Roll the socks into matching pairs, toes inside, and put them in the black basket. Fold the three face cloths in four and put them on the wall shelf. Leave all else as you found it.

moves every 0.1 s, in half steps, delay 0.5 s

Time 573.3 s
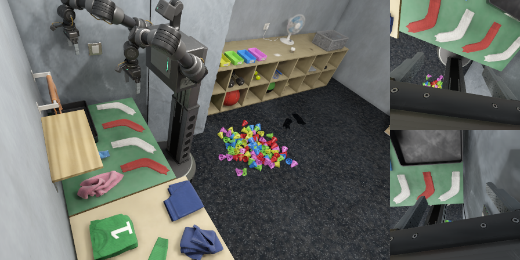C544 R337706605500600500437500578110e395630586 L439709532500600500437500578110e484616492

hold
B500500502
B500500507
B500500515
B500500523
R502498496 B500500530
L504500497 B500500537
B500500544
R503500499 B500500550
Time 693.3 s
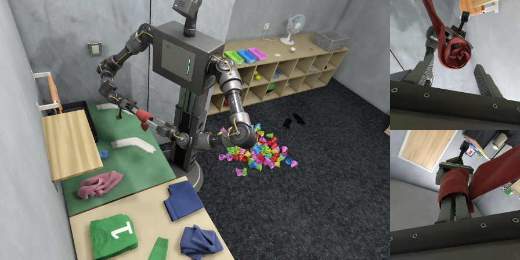C544 R461730500583500444536577553004e386731601 L472731494417500556450453427076e579691442

hold
hold
hold
hold
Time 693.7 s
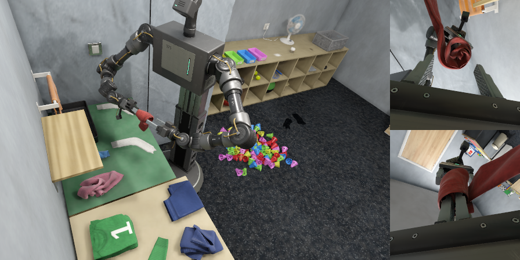C544 R461730500583500444536577553004e386731601 L472731494417500556450453427076e579691442

hold
hold
hold
hold
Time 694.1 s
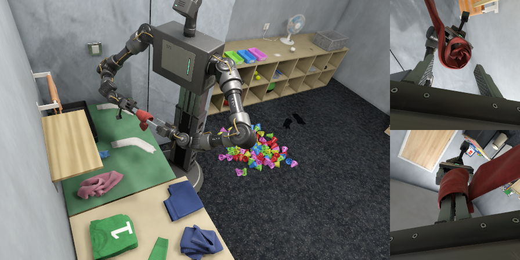C544 R461730500583500444536577553004e386731601 L472731494417500556450453427076e579691442

hold
hold
hold
hold
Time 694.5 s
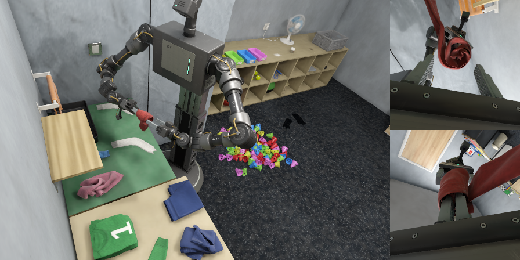C544 R461730500583500444536577553004e386731601 L472731494417500556450453427076e579691442

hold
hold
hold
hold
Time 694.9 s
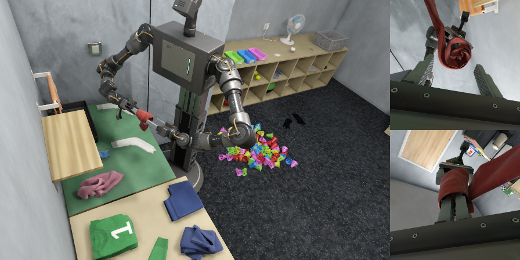C544 R461730500583500444536577553004e386731601 L472731494417500556450453427076e579691442

hold
hold
hold
L503504499503500499500
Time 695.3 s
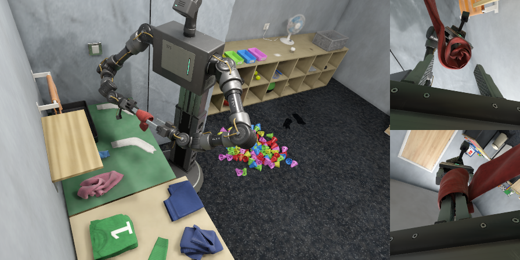C544 R461730500583500444536577553004e386731601 L472731494417500556450453427076e579691442

L503508499506500496500
L505518498513500491500
L508524497518500489500
L511532496523500484500
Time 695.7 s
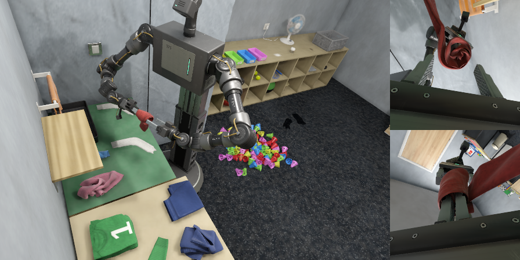C544 R461730500583500444536577553004e386731601 L472731494417500556450453427076e579691442

L513536495526500481500
L515540496530500479500
L516544494532500478503e500522509
L514544493532500478500
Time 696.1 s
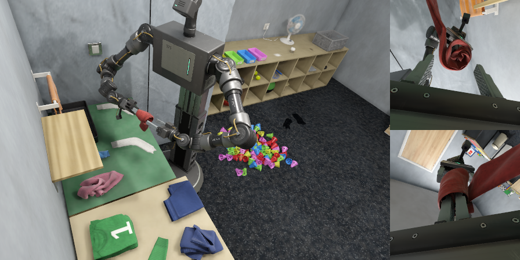C544 R461730500583500444536577553004e386731601 L472732493417500556449457425076e580692442

L513544495532500478500
L513542495530500479500
L513540495529500480500
L513536495525500483500
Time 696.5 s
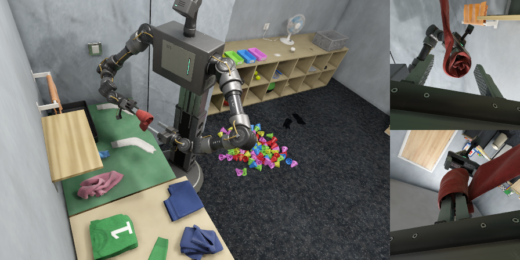C544 R461730500583500444536577553004e386731601 L475740493417500556445478419076e581696444

L510528498520500485500
L507520499514500489500
L503514499510500493500
L503508499
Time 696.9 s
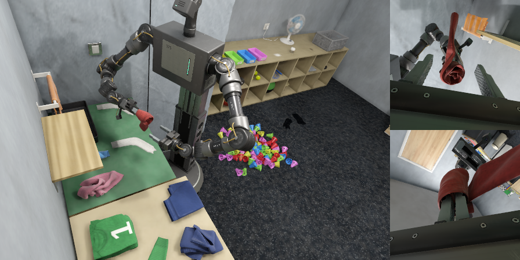C544 R461730500583500444536577553004e386731601 L478748491417500556444505418079e581701446

hold
hold
hold
hold
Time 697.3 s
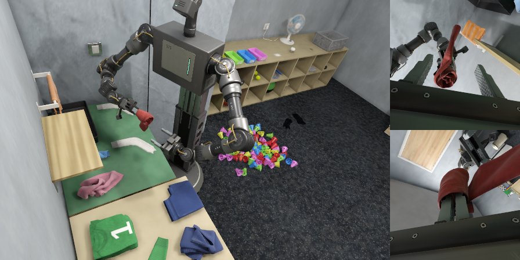C544 R461730500583500444536577553004e386731601 L480754491417500556445523420079e582704448

L500500500519500487500
L500500500539500472500
L500500500558500461500
L500500500565500455500e506506505
L500500500575500449500
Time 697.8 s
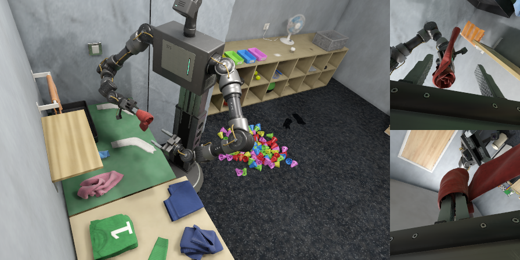C544 R461730500583500444536577553004e386731601 L480755491417500556445525420079e582705448

L500498500581500445500
L502500501587500441500
L500500500589500438500e510508507
L500500500591500437500
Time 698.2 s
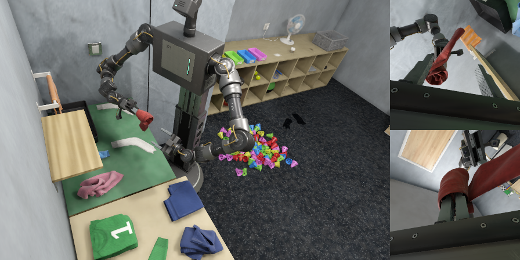C544 R461730500583500444536577553004e386731601 L480755491417499556453557432079e583706449

L500500500594500436500
L500500500596500437500
L500500500593502437500e507508508
L500500500588502439500
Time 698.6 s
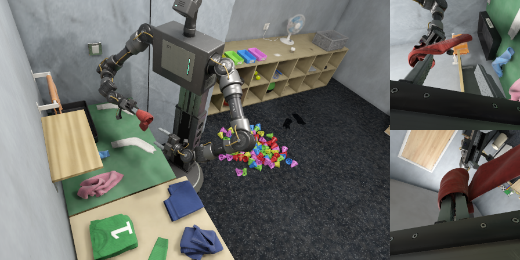C544 R461730500583500444536577553004e386731601 L480755491417499556484596478079e586708451

L500500500585500440500
L500500500578500446500
L502500501572500450500
L500500500564500457500
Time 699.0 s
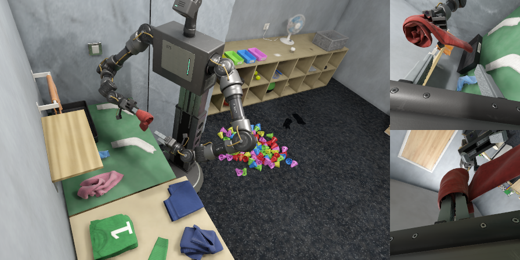C544 R461730500583500444536577553004e386731601 L480755491417499556526588540079e588710453

L500500500552500465500e501502503
L499500502532500479500
hold
hold
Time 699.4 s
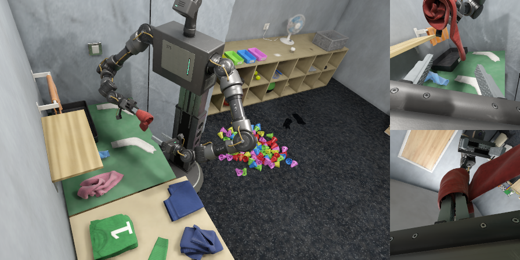C544 R461730500583500444536577553004e386731601 L480755490417500556552537577079e590712455

L500500500500500500500
hold
hold
hold
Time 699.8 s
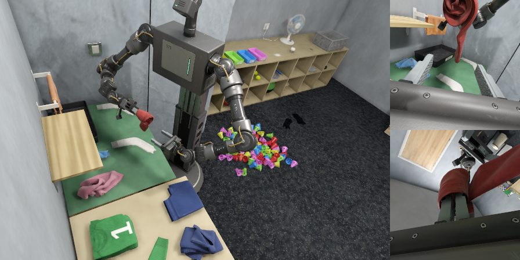C544 R461730500583500444536577553004e386731601 L480755491417500556556501583079e590713456

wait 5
L494506508504500506500
L483514518507500512496
L470524532515500520500
L458530542519500526493
L450534552520500529500
L445532556519500526496
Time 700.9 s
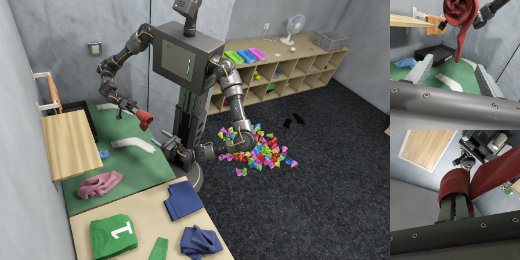C544 R461730500583500444536577553004e386731601 L480755491417499556556500583079e590713456

L442522553513500519500
L444508549507500510494
L438490548
L434478547502500501494
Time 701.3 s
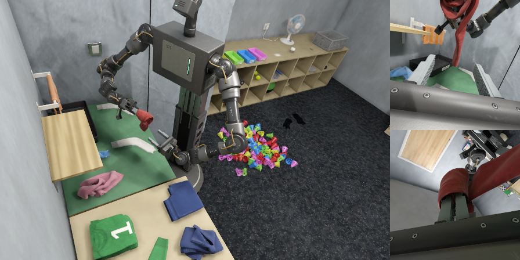C544 R461730500583500444536577553004e386731601 L475759496418484555556500583072e583724462

L439472540
L454476532
L476486518
hold
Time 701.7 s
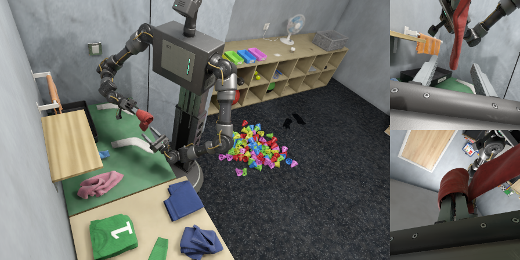C544 R461730500583500444536577553004e386731601 L462764508422467554556500583062e570737473

L501500498
hold
hold
hold
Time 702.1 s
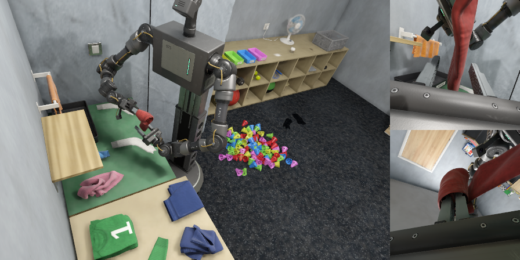C544 R461730500583500444536577553004e386731601 L451759515422467553557500582056e561740475

hold
hold
hold
hold
hold
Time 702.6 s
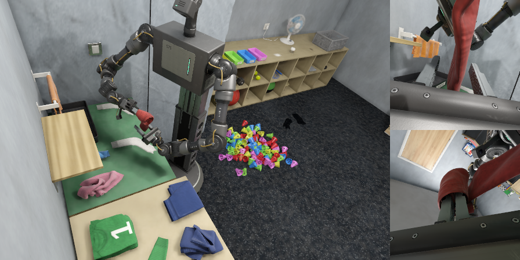C544 R461730500583500444536577553004e386731601 L451759515422467553556500583056e561740475

hold
hold
hold
L500500500500500500460
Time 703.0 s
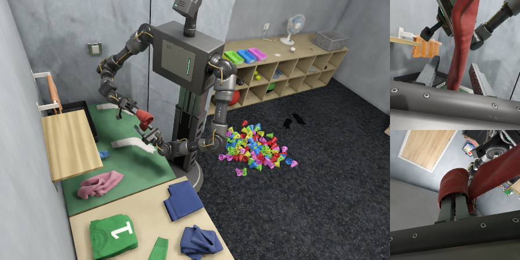C544 R461730500583500444536577553004e386731601 L451759515422467553556500583056e561740475

L500500500500500500460
L500500500500500500460
L500498500500500500463
hold
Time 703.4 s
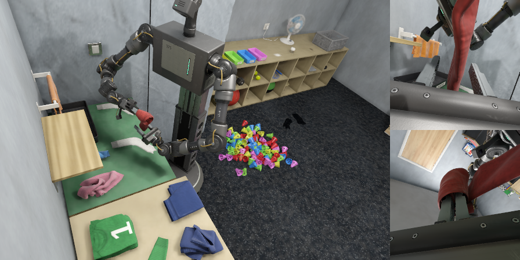C544 R461730500583500444536577553004e386731601 L451759515422467553556500583056e561740475

L500500500
hold
hold
hold
